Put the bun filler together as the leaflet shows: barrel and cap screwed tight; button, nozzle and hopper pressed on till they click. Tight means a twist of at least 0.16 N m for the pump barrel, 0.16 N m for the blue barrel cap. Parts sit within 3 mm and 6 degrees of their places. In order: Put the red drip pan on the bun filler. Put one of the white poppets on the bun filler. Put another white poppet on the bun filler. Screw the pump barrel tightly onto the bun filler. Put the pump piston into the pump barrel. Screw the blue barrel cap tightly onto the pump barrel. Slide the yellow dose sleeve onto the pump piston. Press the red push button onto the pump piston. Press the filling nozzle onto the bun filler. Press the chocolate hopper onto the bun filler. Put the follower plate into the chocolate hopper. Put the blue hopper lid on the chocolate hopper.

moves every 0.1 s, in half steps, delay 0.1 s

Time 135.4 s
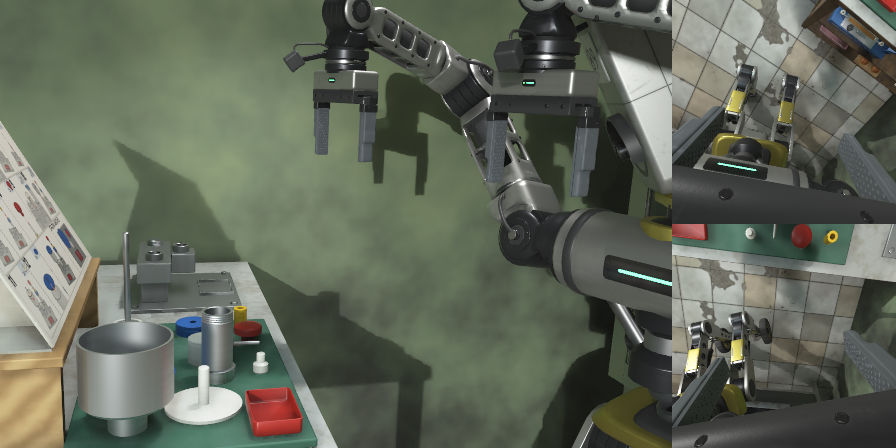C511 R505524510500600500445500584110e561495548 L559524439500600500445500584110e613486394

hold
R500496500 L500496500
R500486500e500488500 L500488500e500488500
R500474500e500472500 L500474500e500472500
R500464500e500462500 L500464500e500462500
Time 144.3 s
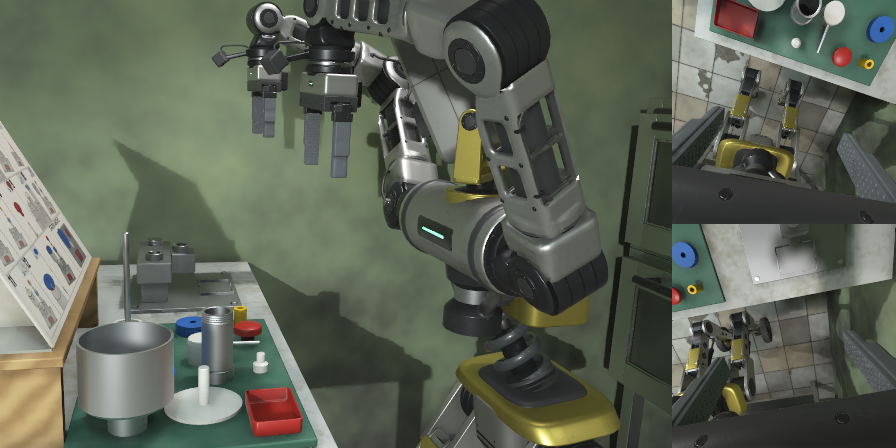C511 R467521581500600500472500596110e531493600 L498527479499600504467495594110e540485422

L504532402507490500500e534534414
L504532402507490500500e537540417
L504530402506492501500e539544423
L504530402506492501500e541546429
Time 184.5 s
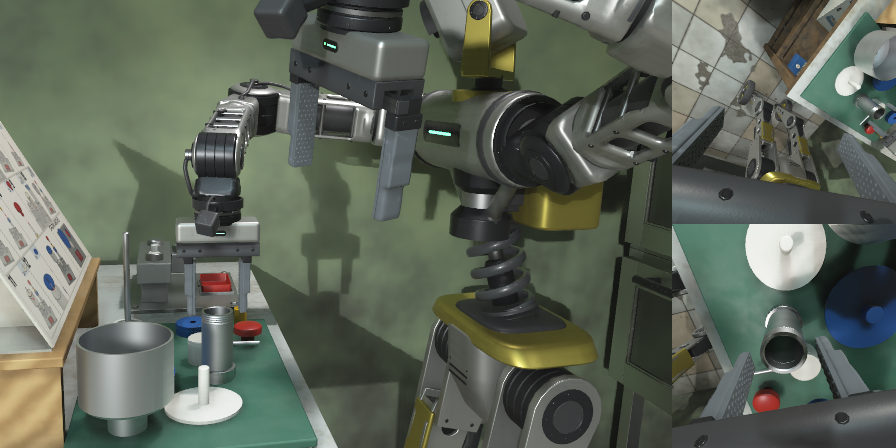C511 R462577474500600500403500476060e466508545 L502519387493597525442476578110e573491374

R500534500
R500522500
R500512500
hold
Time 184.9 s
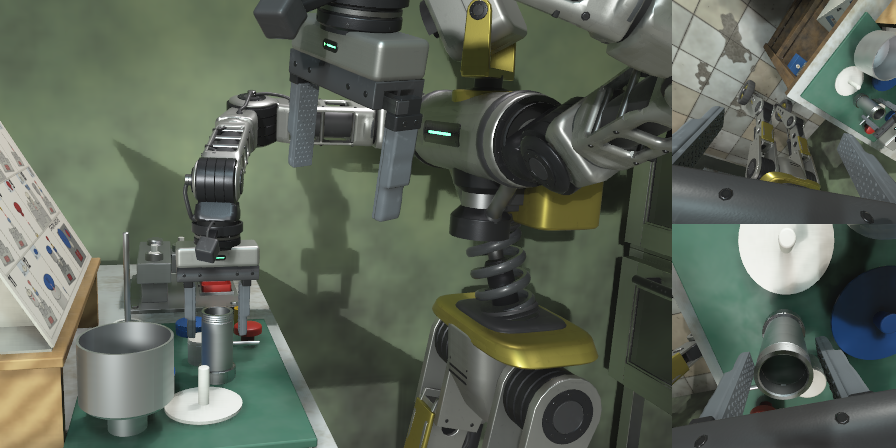C511 R462585474500600500403500476060e466513544 L502519387493597525442476578110e573491374

hold
R500498500500500500472
hold
hold
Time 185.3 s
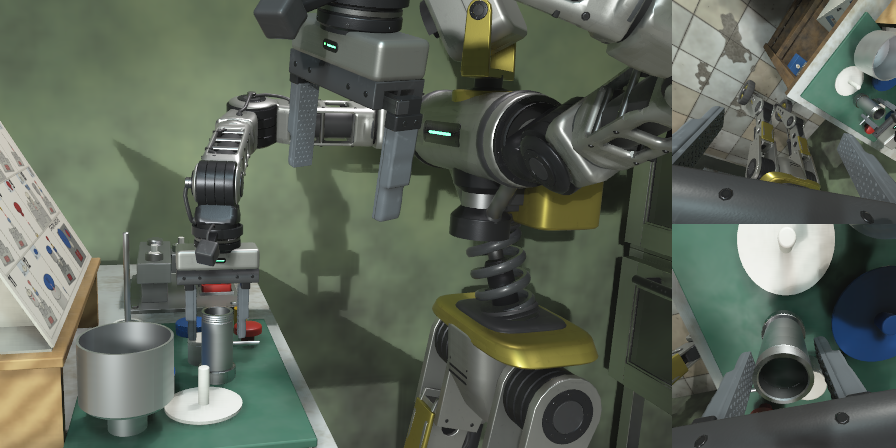C511 R462586474500600500403500476043e466513544 L502519387493597525442476578110e573491374

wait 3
R500488500
R498470501e500478503 Le500500500
R496444508500498500500e500464510
R492424520500496500500e500460527
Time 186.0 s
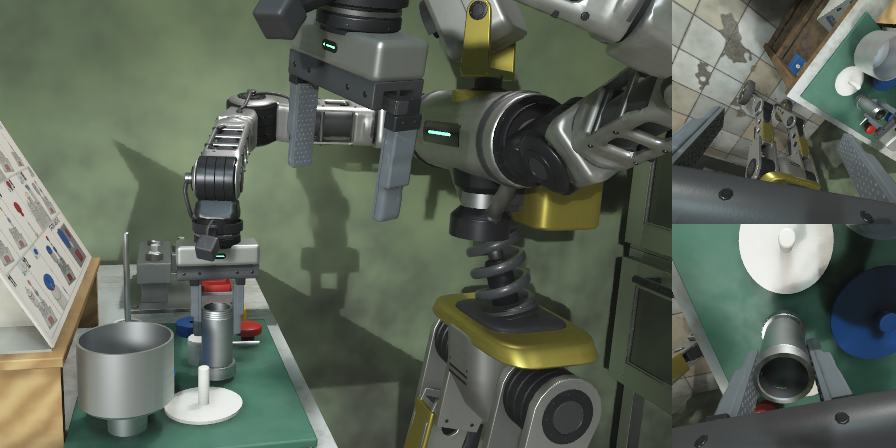C511 R462583474500600500403500476043e466511544 L501519387493597525442476578110e573491374

R483418542500490500500e501458546
R472424564500486500500e504460564
R466438580500484500500e508472583
R463452590500482500500e512482585
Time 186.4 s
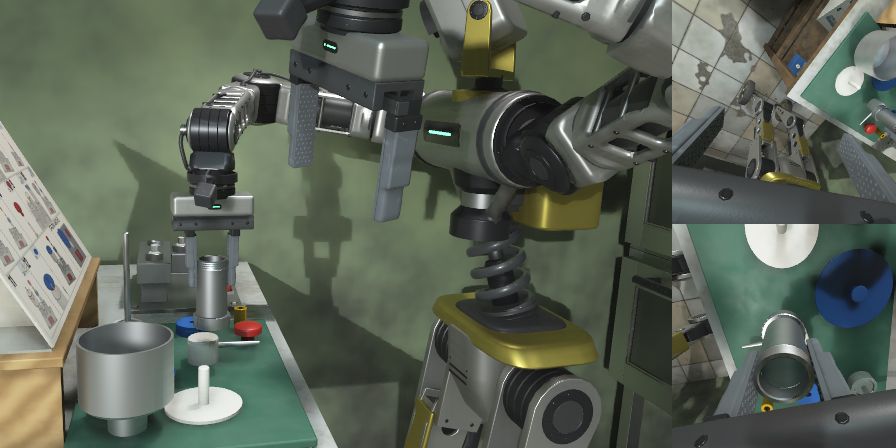C511 R458567483500600500405500470043e466502554 L502519387493597525442476578110e573491374

R461464597500480500500e517486586
R459472598500478500500
R459480598500480500500
R460484599502480499500
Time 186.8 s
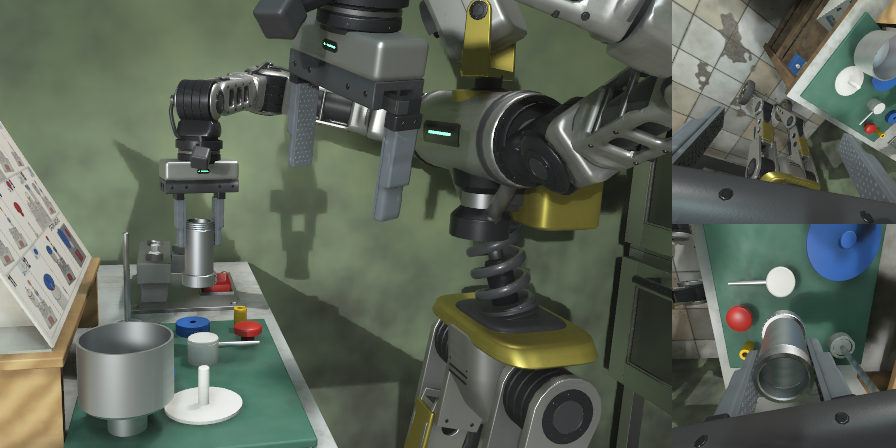C511 R450559504500600500410500455043e469499574 L502519387493597525442476578110e573491374

R459488601503478500500
R456490600501478502500e532502563
R458490599500480500500e533502557
R459490601500480500500e532506551
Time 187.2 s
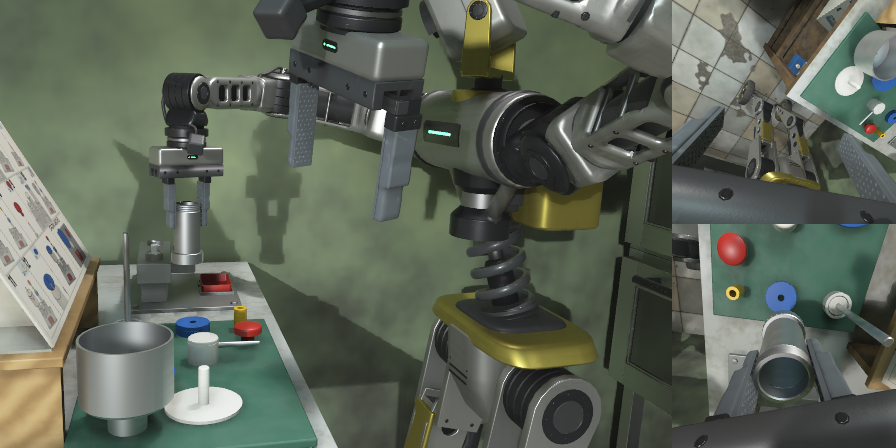C511 R440556526500600500419500442043e476501589 L501519387493597525442476578110e573491374

R459490601500478500500e527508542
R459492601500478500500e526508536
R459492601501480502500e524504530
R458492599501480502500e518504522
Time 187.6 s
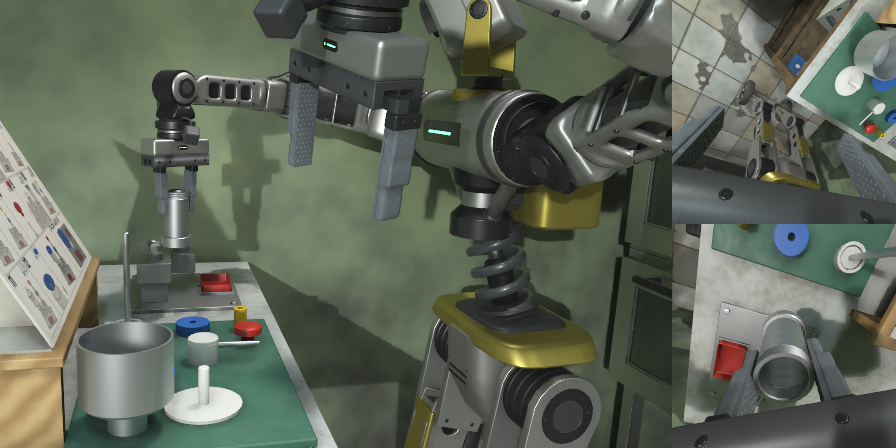C511 R431555549500600500429500429043e482503599 L502519387493597525442476578110e573491374

R458492599500478500500e513502515
R459496601500478500500
R459498601501478502500
R459502598501480502500
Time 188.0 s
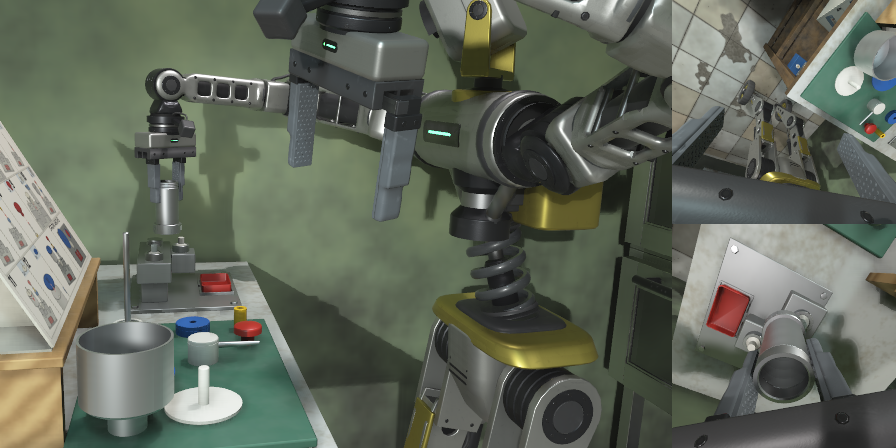C511 R421553571500600499441500419043e486503603 L501519387493597525442476578110e573491374

R462506588501482502500
R467512575501482502500
R479516550503488500500
R489516525503494500500
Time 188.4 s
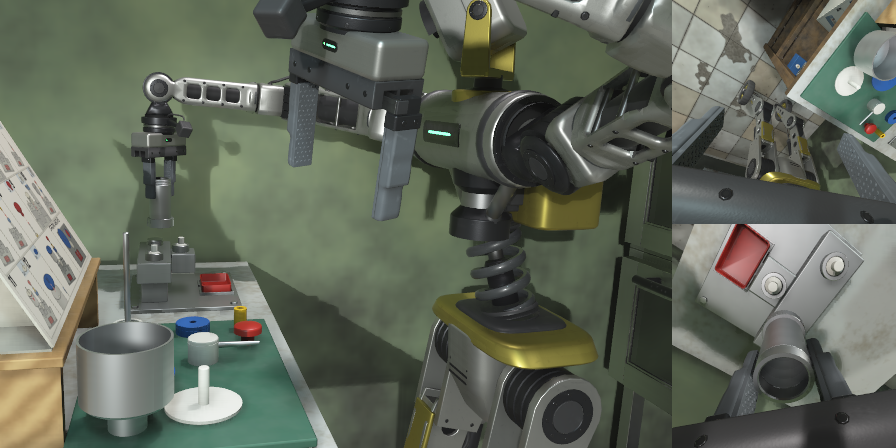C511 R413555591500600500454500411043e485505602 L501519387493597525442476578110e573491374

R496510508
hold
hold
hold
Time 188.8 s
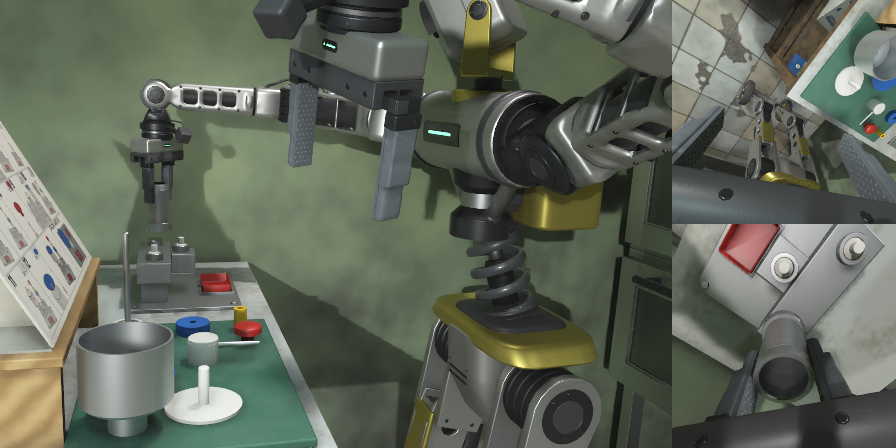C511 R412558595500600501456501410043e484506601 L501519387493597525442476578110e573491374

R494504502
R490512503497500500500
R488516504
R491516504
R494514502
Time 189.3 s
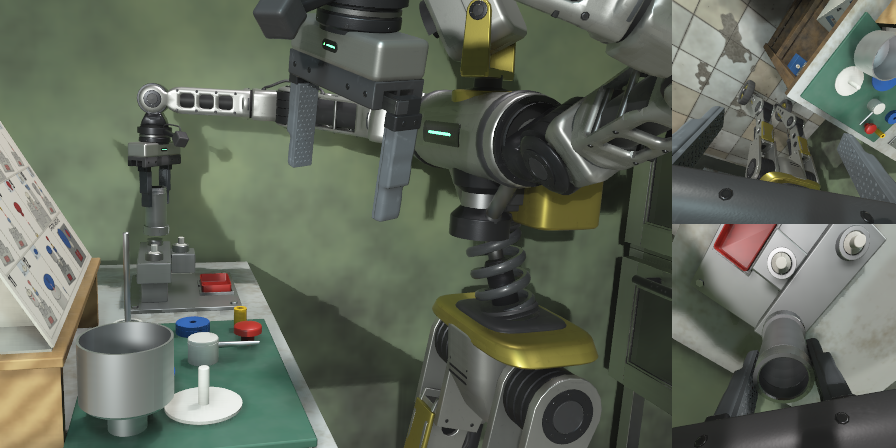C511 R410561595500600499456500410043e482507599 L501519387493597525442476578110e573491374

R498510501
R500508500
R500508500
hold
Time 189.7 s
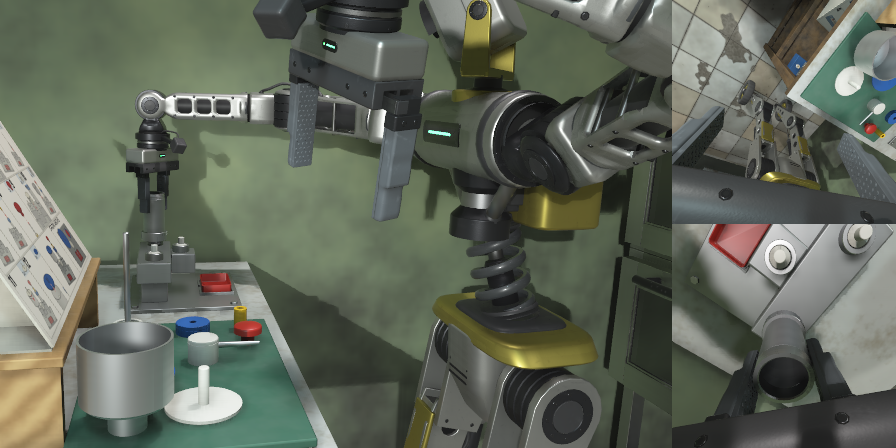C511 R409564596500600500456500410043e481509599 L501519387493597525442476578110e573491374

hold
hold
R499502498500546500500e499492498
R499502498500592500500
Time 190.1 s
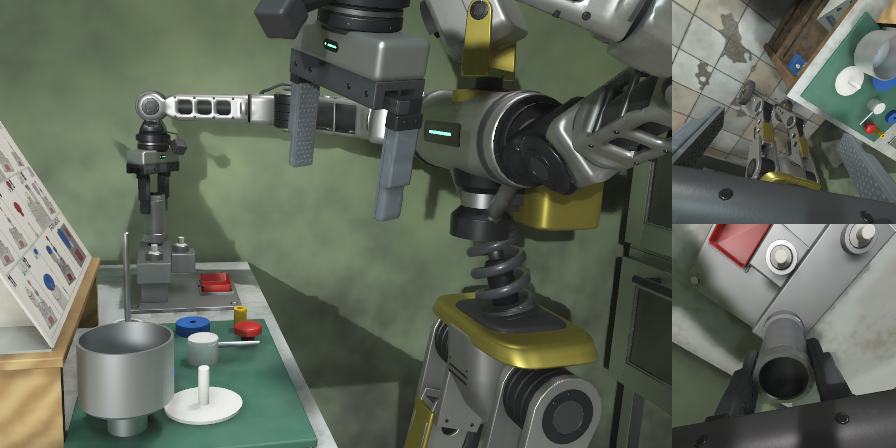C511 R409564596500600500452500412043e481509599 L502519387493597525442476578110e573491374

R499502498500608500500
R499502498500610500500
R499502498500612500500
R499502498500612500500e499494498
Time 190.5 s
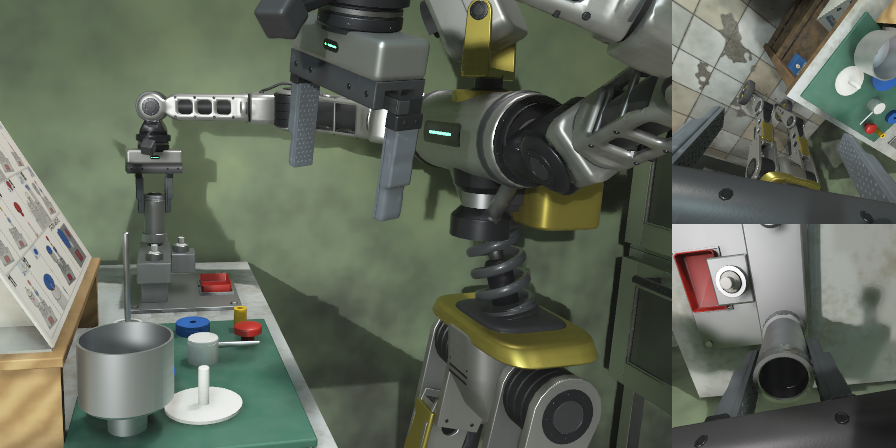C511 R409564596500600500403500475043e481508599 L502519387493597525442476578110e573491374

R498502497500610500500
R498502497500610500500
R498500497500610500500
R498500497500610500500
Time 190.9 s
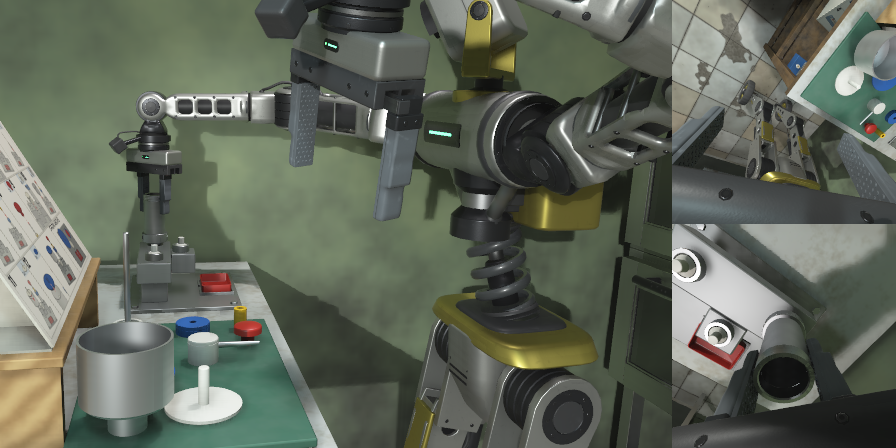C511 R409564596500600500417500555043e481508599 L502519387493597525442476578110e573491374

R498500497500610500500e498492497
R498500497500610500500
R498500497500612500500
R496500498500612500500
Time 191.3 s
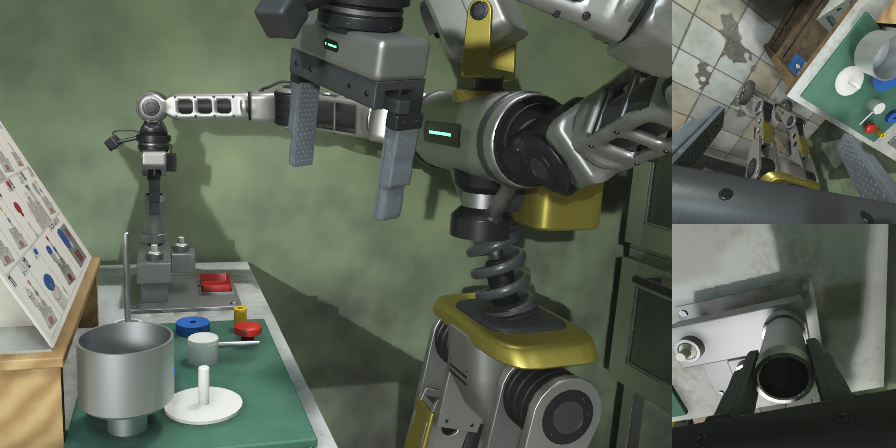C511 R410564596500600500485500599043e481507599 L502519387493597525442476578110e573491374

R496500498500610500500
R496500498500610500500e500496497
R496500498500610500500
R497500500500610500500
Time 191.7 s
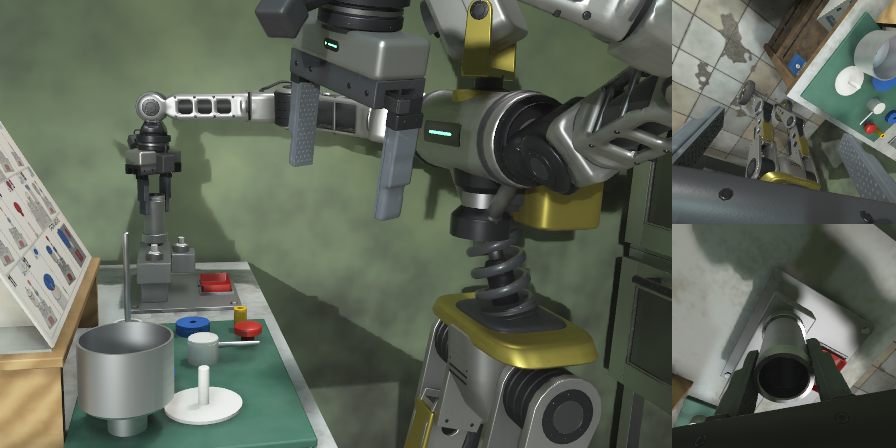C511 R409565596500600500564500577043e481507599 L502519387493597525442476578110e573491374

R497498500500610500500e502498499
R497498500500612500500
R497498500500612500500e500494497
R497498500500610500500
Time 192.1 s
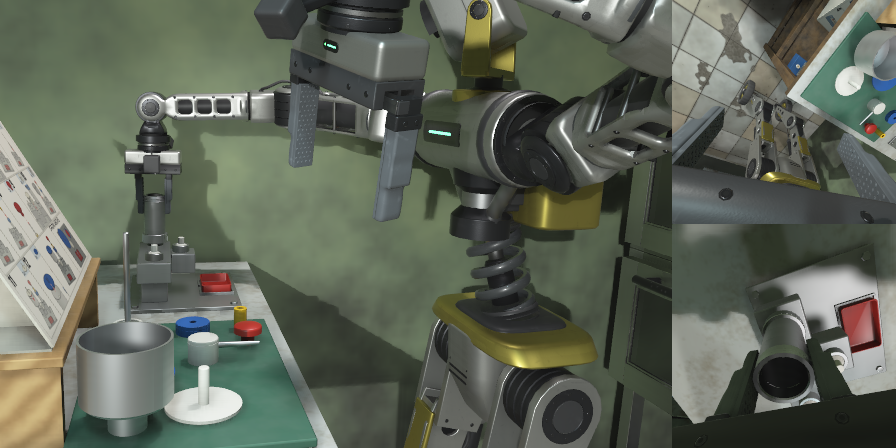C511 R409565596500600500600500504043e481507599 L502519387493597525442476578110e573491374

R497498500500610500500
R497498500500604500500
R499498498500564500500
R499498498500522500500
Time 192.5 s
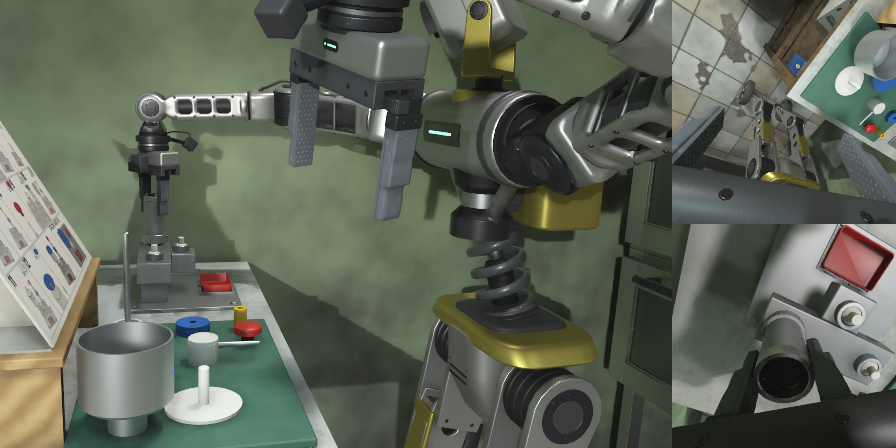C511 R409565596500600500579500438043e481507598 L502519387493597525442476578110e573491374

hold
hold
R499500498500500500513
hold
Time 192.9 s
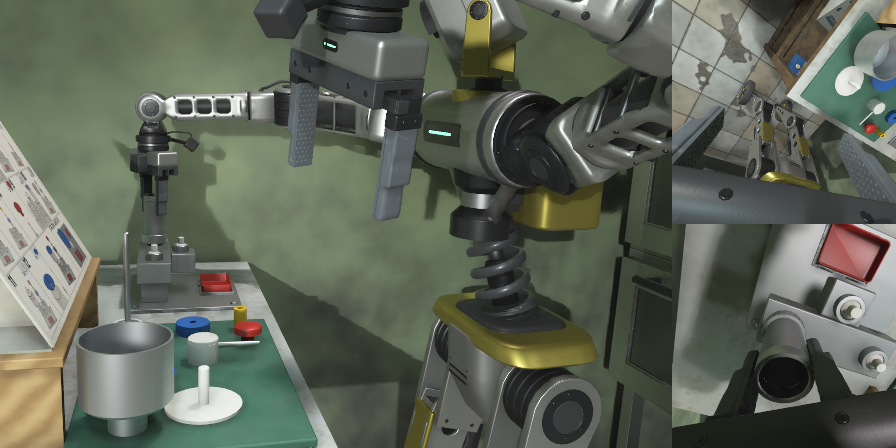C511 R409565596500600500572500431043e481507599 L502519387493597525442476578110e573491374

hold
hold
R501500502500494500500
R500500500500458500500e499494498
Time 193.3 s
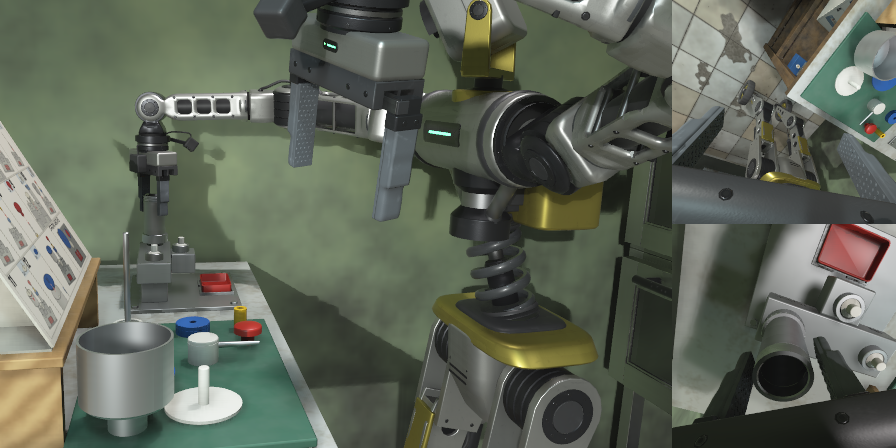C511 R409565595500600500573500431056e481507598 L502519387493597525442476578110e573491374

R500500500500418500500
R500500500500400500500
R501500502500398500500
R500500500500398500500e499496498
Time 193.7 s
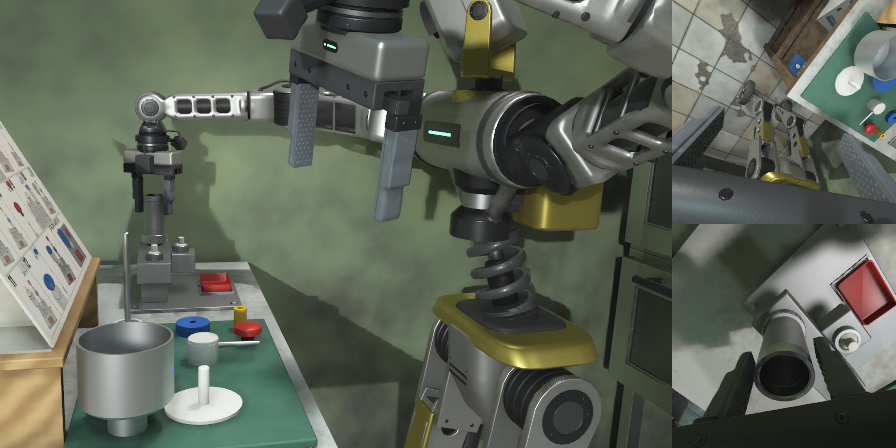C511 R409565595500600500599500485056e481507598 L502519387493597525442476578110e573491374

R500500500500398500500
R500500500500398500500
R500500500500398500500
R500500500500398500500
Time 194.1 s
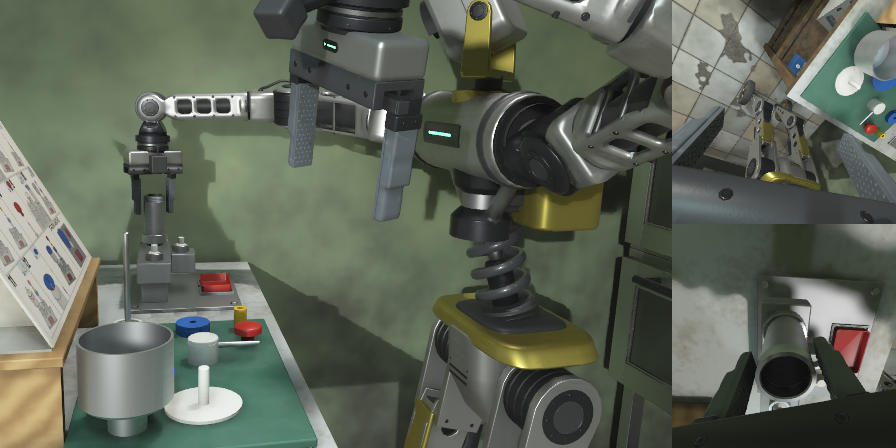C511 R409565595500600500586500551056e481507598 L502519387493597525442476578110e573491374

R500500500500398500500
R500500500500398500500e499494498
R500500500500400500500
R500500500501398502500
